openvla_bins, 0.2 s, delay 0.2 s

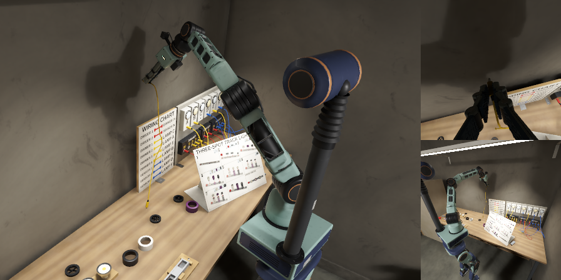R -245 -248 1325, -66 44 61, 49 -37 79, 10. Base. Camera 1036, 10 -87 -48

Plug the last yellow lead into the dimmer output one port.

141 133 165 127 129 124 0 128 128 128
